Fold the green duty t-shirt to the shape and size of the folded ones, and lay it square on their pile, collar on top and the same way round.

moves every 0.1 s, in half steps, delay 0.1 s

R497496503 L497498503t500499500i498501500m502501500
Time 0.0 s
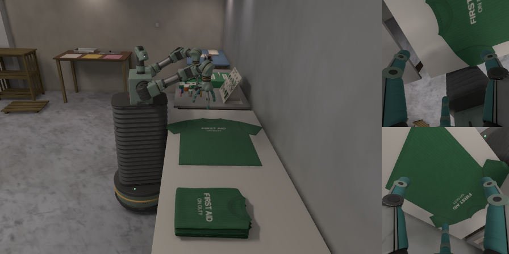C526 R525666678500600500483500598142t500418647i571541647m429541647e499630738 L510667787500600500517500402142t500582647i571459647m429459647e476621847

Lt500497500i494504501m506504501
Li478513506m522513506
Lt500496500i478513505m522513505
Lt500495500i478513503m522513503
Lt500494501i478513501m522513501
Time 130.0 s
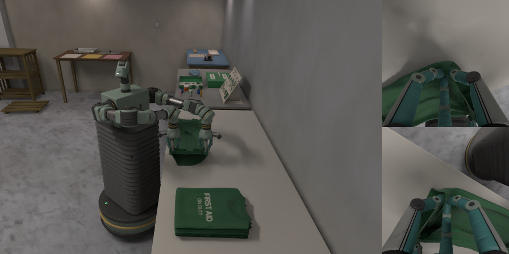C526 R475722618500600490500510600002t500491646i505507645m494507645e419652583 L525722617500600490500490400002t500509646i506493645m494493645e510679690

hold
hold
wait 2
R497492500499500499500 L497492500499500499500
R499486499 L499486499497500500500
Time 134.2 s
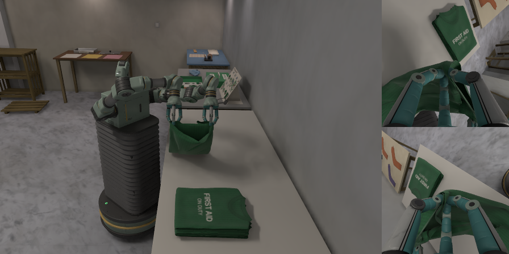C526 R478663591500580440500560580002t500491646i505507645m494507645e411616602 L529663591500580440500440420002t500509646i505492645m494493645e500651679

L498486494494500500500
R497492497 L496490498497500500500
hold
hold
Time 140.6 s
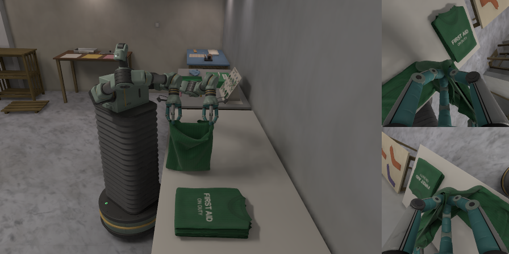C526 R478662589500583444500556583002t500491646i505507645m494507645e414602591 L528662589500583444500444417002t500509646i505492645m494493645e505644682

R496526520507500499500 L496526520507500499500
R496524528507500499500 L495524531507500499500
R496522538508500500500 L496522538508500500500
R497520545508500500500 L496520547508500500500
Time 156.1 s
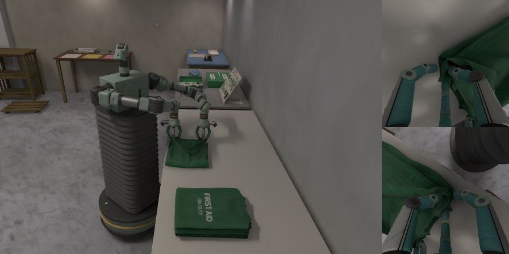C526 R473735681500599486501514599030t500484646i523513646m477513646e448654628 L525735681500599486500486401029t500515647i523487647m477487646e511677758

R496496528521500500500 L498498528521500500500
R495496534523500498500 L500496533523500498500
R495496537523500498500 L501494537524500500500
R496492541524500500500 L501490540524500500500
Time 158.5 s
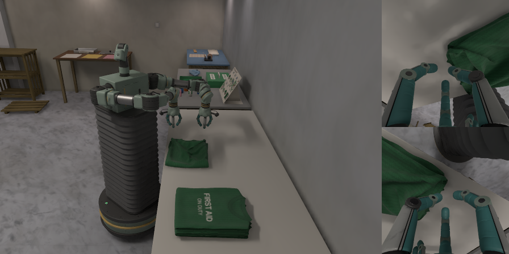C526 R472709681501600510501490600030t500484646i523513646m477513646e442641612 L526710681500600509500509400029t500515647i523487647m477487646e519658744

R497476457494500500500 L497474457494500500500
R495476456 L497474454
R497478452494500500500 L494476452494500500500
R496478450 L496478450
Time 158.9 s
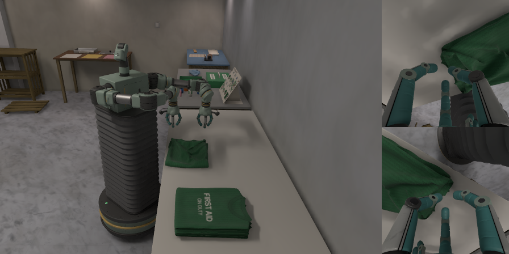C526 R472706674501600507501493600030t500484646i523513646m477513646e440638607 L526706674500600507500507400029t500515647i523487647m477487646e520656738

R496478447496500501500 L496478447496500501500
R496480445496500501500 L496480445496500498500
R495482443494500500500 L495482443496500498500
R495484440 L495484440496500498500
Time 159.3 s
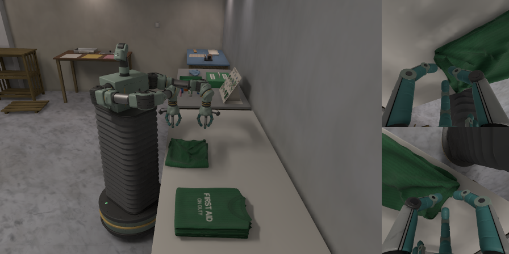C526 R472703666500600505501495600030t500484646i523513646m477513646e436635602 L526703665500600505500505400029t500515647i523487647m477487646e520655731

R495486437494500500500 L496484439494500500500
R497488436 L495486435
R495490435 L495488435494500500500
R496492439497500500500 L495492440
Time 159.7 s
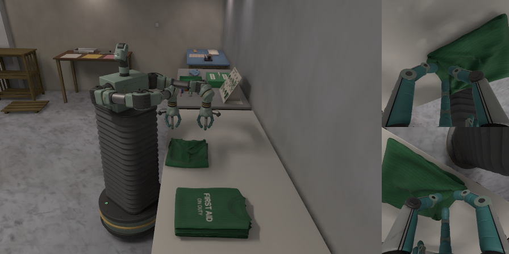C526 R472701656500600502501498600030t500484646i523513646m477513646e432634596 L526701655500600502500502400029t500515647i523487647m477487646e519654722

R496494445497500500500 L495494446
R495496456 L495494456497500500500
R496496466497500500500 L496494466
R496498480497500500500
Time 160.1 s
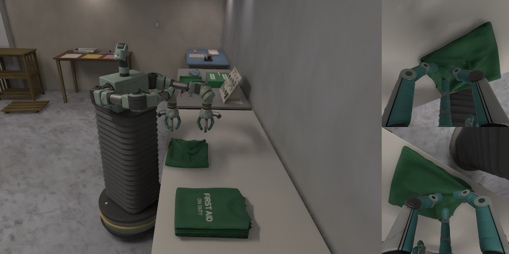C526 R472700647500600501501499600030t500484646i523513646m477513646e428633591 L526701647500600501500501400029t500515647i523487647m477487646e518654715

L496496490
hold
hold
hold
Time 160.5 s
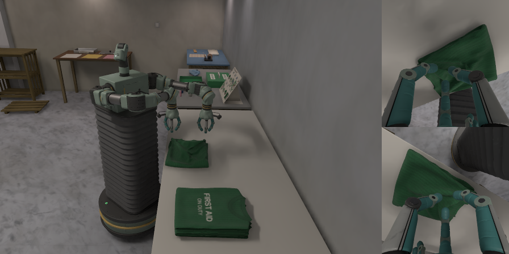C526 R472701645500600500501500600030t500484646i523513646m477513646e428633591 L526700645500600500500500400029t500515647i523487647m477487646e518654713

R495496491 L496500493
R493496480 L494500484
R489498464 L490504474e491514468
R486500451 L487506464e487518458
R483502435 L484512455
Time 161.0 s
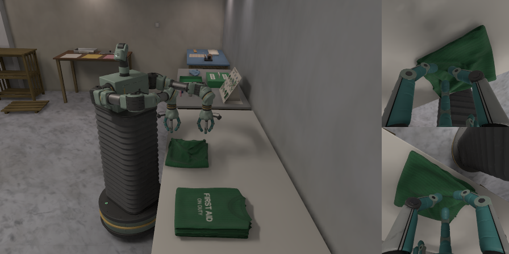C526 R471700642500600500501500600030t500484646i523513646m477513646e425634587 L526701642500600500500500400029t500515647i523487647m477487646e517656710

R479502425 L482514449
R478502418 L479520446
R477504416e446522452 L476524446
R475506418e445524453 L473528449
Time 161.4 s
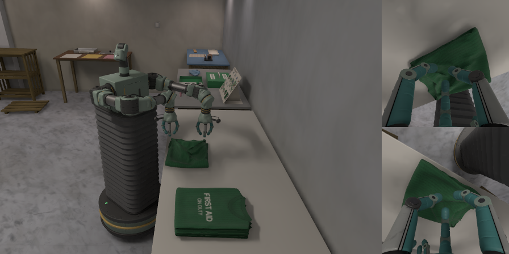C526 R469701630500600500501500600030t500484646i523513646m477513646e418635580 L523704634500600500500500400029t500515647i523487647m477487646e514658702

R475508421e449530457 L472530450
R475508421e444524459 L472530453
R475508421e444524461 L470532454
R474510419 L468538458
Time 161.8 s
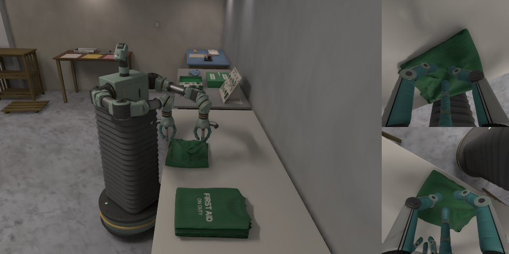C526 R466703616500600500501500600030t500484646i523513646m477513646e409639572 L519709626500600500500500400029t500515647i523487647m477487646e511662694

R473510422 L468538458
R473510422 L467538463
R472512423 L467542465
R472514423 L464544468
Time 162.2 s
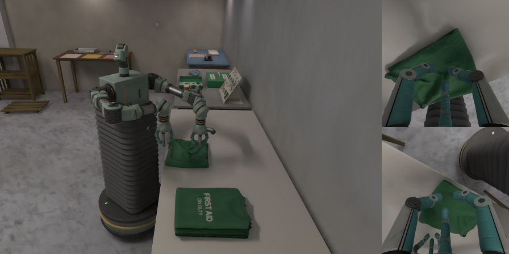C526 R462705603500600500501500600030t500484646i523513646m477513646e400642567 L515716619500600500500500400029t500515647i523487647m477487646e507666688

R470518425 L462548469
R469522426 L458554471
R470524427 L458558473
R471524435 L459558478
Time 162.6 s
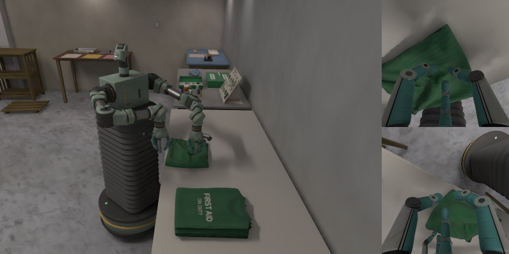C526 R458708591500600500501500600030t500484646i523513646m477513646e391646563 L509724613500600500500500400029t500515647i523487647m477487646e502672683

R474524443 L463552482
R480518456 L469544490
R485514468 L475532493
R490506482 L485520498
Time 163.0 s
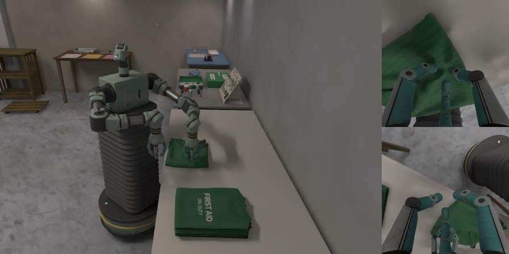C526 R454712581500600501501499600030t500484646i523513646m477513646e386649561 L503733610500600500500500400029t500515647i523487647m477487646e499677680

hold
L497500503
hold
R500498503
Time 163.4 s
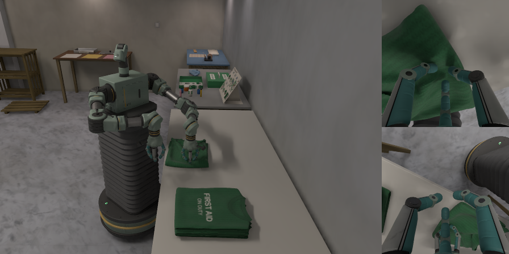C526 R453713579500600500501500600030t500484646i523513646m477513646e385650561 L502735609500600500500500400029t500515647i523487647m477487646e498678680

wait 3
R502496506 L502496506
hold
R502496506
hold
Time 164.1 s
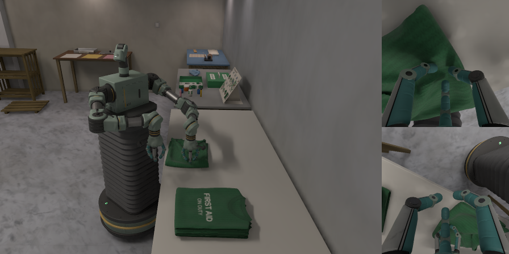C526 R453713580500600500501500600030t500484646i523513646m477513646e385650561 L502735610500600500500500400029t500515647i523487647m477487646e498678680

hold
R500498503 L500498508t500507500i497502500m503502500
L498498513t500516500i504498500m496497500
L499498520t500523500i512493500m488493500
L499498525t500526500i519489500m480489500
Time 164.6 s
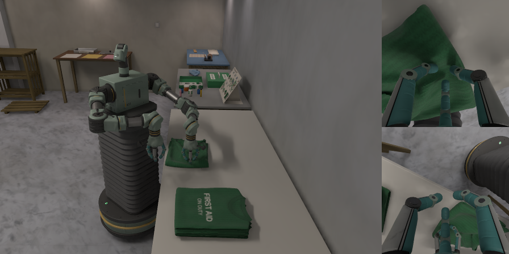C526 R453713580500600500501500600030t500484646i523513646m477513646e385650561 L502735610500600500500500400037t500525647i524487647m477486647e499678682

L500496530t500519499i516490500m484491500
L499496535m490494500
L499496538
L498498540i502499500
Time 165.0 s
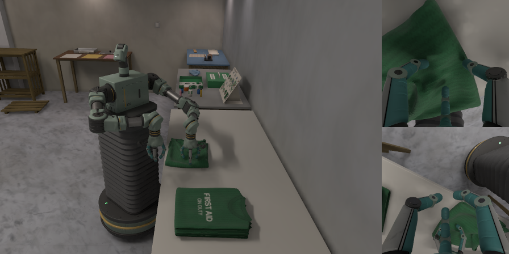C526 R453713580500600500501500600030t500484646i523513646m477513646e385650561 L502735615500600500500500400079t500548646i541476647m459477647e502679686

L499498541
L499498538
L499496538
L499496538
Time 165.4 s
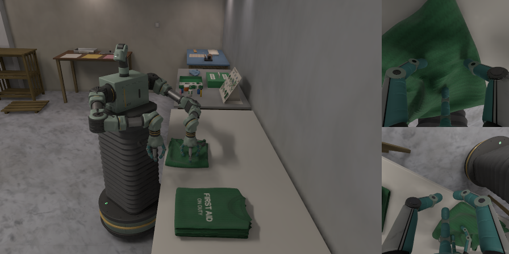C526 R453713580500600500501500600030t500484646i523513646m477513646e385650561 L502735621500600500500500400080t500548646i542476647m458476647e505679692

L499496538
L501498540
L501498540
L499498541
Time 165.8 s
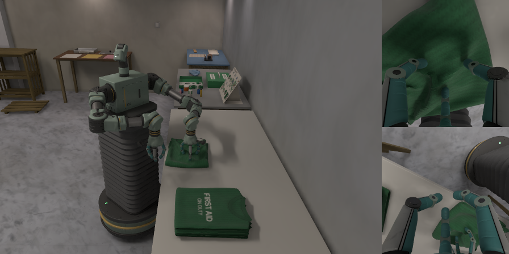C526 R453713580500600500501500600030t500484646i523513646m477513646e385650561 L502735626500600500500500400080t500548646i542476647m458476647e507680698

L498498540
L498498540
L499498538
L499496538
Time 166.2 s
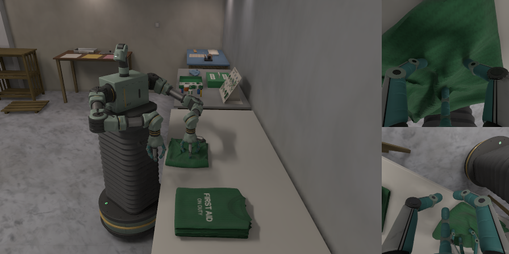C526 R453713580500600500501500600030t500484646i523513646m477513646e385650561 L502735632500600500500500400080t500548646i542476647m458476647e510680703

L499496538
L499498538
L499498535
L498498531
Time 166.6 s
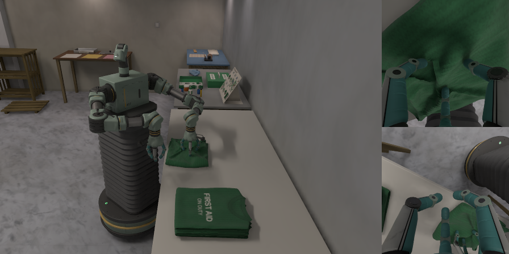C526 R453713580500600500501500600030t500484646i523513646m477513646e385650561 L502735638500600500500500400080t500548646i542476647m458476647e511680709

L499496525
L499498520
hold
hold
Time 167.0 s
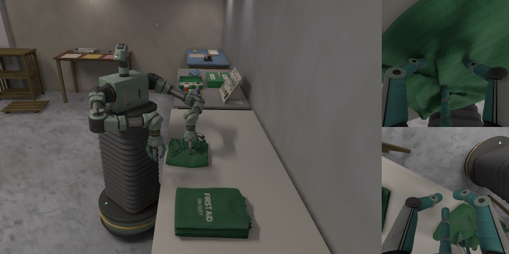C526 R454713580500600500501500600030t500484646i523513646m477513646e385650561 L502735642500600500500500400080t500548646i542476647m458476647e512680712

hold
L500496503
hold
Lm499499500
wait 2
L500496503497500500500
L498496504493500501500
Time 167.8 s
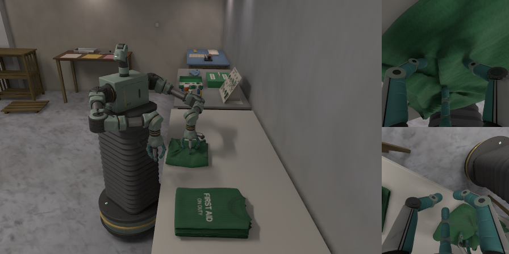C526 R454713580500600500501500600030t500484646i523513646m477513646e385650561 L502735642500600500500500400081t500548646i542476647m458476647e512680712

L498494507489500499500
L498494510486500499500
L497492511482500500500
L499492514479500500500
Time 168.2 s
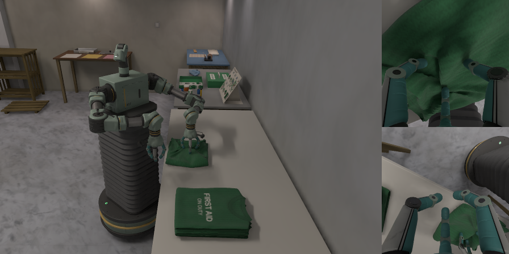C526 R454713580500600500501500600030t500484646i523513646m477513646e385650561 L502734643500600493500493400081t500548646i542476647m458476647e512682717

L501492516477500502500
L499494517479500500500
L500494518483500499500
L499496520489500499500
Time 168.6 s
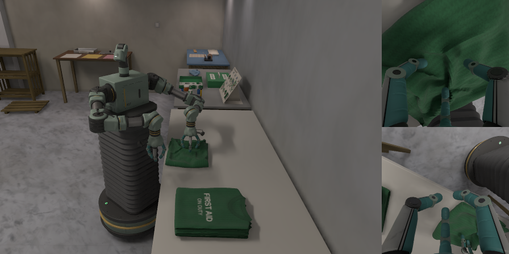C526 R454713580500600500501500600030t500484646i523513646m477513646e385650561 L502734645500598481500481402081t500548646i542476647m458475647e512685725

L497496521493500501500
L499498523496500501500
L499498525
L500498530497500500500
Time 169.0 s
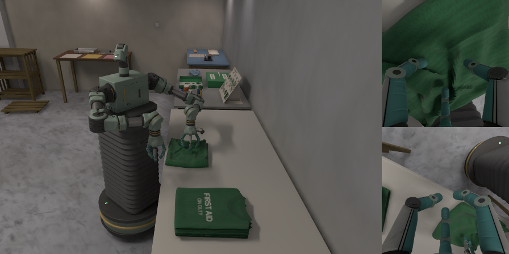C526 R454713580500600500501500600030t500484646i523513646m477513646e385650561 L502734648500598478500478402081t500548646i542476647m458475647e512685730

L500496533
L498496534
L499498535497500500500
L498498537
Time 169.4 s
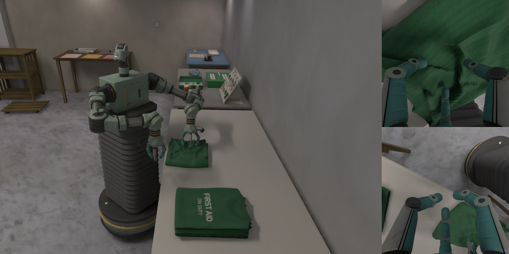C526 R454713580500600500501500600030t500484646i523513646m477513646e385650561 L502733653500597477500477403081t500548646i542476647m458475647e512685736

L499498535
L500496533
L500498527
L499498520
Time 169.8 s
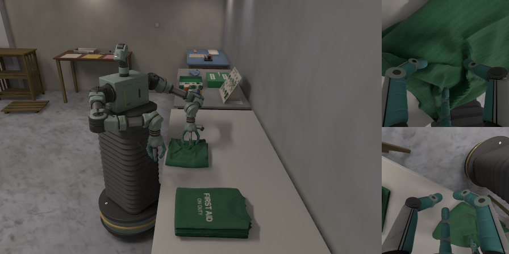C526 R454713580500600500501500600030t500484646i523513646m477513646e385650561 L502733659500597476500476403081t500548646i542476647m458475647e512685742

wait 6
L497498500
hold
hold
hold
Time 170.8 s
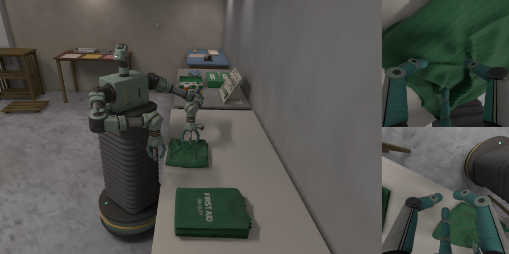C526 R454713580500600500501500600030t500484646i523513646m477513646e385650561 L502734660500597476500476403081t500548646i542476647m458475647e512685743

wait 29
L497498503
L497498505
L497498511
L496498517
L496498522
L497500527
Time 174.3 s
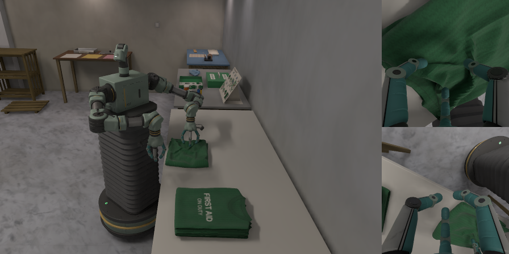C526 R454713580500600500501500600030t500484646i523513646m477513646e385650561 L502734661500597476500476403081t500548646i542476647m458475647e511684745

L496500528
L496500528
L497500530
L498500528
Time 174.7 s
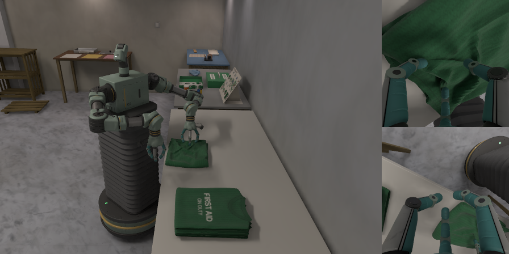C526 R454713580500600500501500600030t500484646i523513646m477513646e385650561 L501734666500597476500476403081t500548646i542476647m458475647e511684750

L498500528
L498500528
L497500527503500500500
L497498530
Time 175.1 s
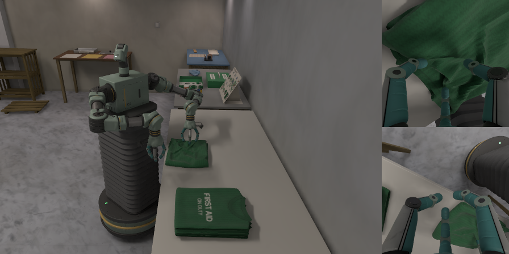C526 R454713580500600500501500600030t500484646i523513646m477513646e385650561 L501734670500597476500476403081t500548646i542476647m458475647e510683754

L496498528
L497498530
L498498528501500499500
L498498528503500500500
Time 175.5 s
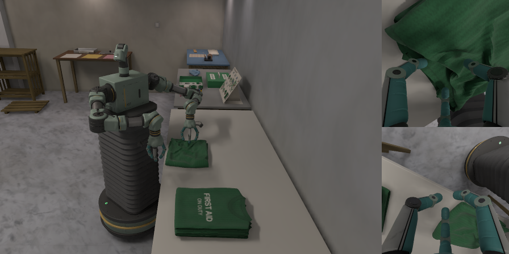C526 R454713580500600500501500600030t500484646i523513646m477513646e385650561 L501735675500597477500477403081t500548646i542476647m458475647e510682758

L497498524
L497498521
L498498518
L499498514501500499500
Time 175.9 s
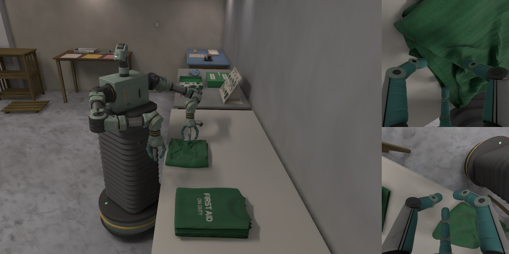C526 R454713580500600500501500600030t500484646i523513646m477513646e385650561 L501735678500598479500479402081t500548646i542476647m458475647e509680761

hold
hold
hold
hold
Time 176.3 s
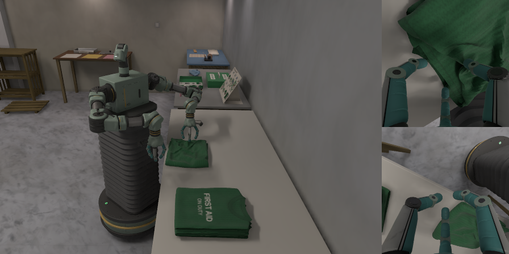C526 R454713580500600500501500600030t500484646i523513646m477513646e385650561 L501735680500598479500479402081t500548646i542476647m458475647e509680762

R498498504 L498486504503500500500
R500498506 L500474506
R504496510 L504458507507500499500
R505496514 L507448505510500499500
R507496520 L511442501511500501500
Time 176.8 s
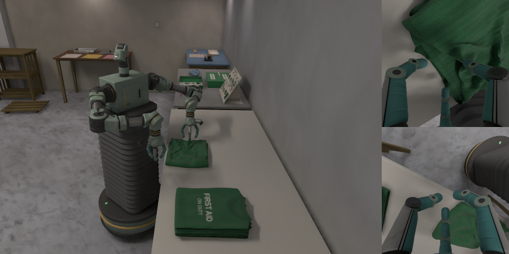C526 R454713581500600500501500600030t500484646i523513646m477513646e386650562 L501731681500598481500481402081t500548646i542476647m458475647e511677761

R510498523 L515442492511500501500
R514498528 L518446476511500501500
R516500534 L521450457510500499500
R519500537 L523454439508500500500e521484415
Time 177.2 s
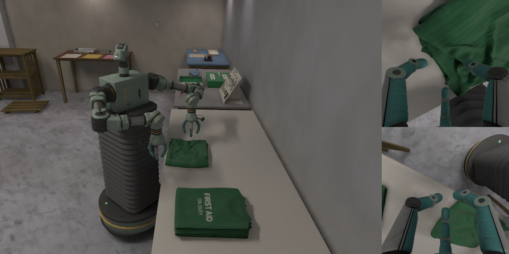C526 R456713585500600500501500600030t500484646i523513646m477513646e390649563 L504722679500599488500488401081t500548646i542476647m458475647e514671754

R519500537 L526458424507500499500
R520500538 L525462411507500499500
R520502541 L525468405507500499500
R520502541 L524472401507500499500
